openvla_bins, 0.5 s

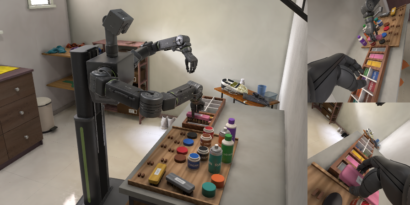R 221 64 1487, -1 93 37, 42 -33 85, 36, tips 13 15 104, 20 64 105, 5 64 105, -9 36 47, -18 35 43. L 225 -198 1732, 0 93 37, -52 -31 80, 15, tips 13 -25 105, 20 -53 105, 5 -54 105, -9 -34 55, -18 -33 50. Base. Camera 734, 0 -93 -37

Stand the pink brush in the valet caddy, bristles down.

149 118 199 128 125 126 66 128 128 128 128 128 128 128 128 128 128 128 128 128 128 128 128 128 128 128 128 128 49 128 128 128 128 128 128 128 128 128 128 128 128 128 128 128 128 128 128
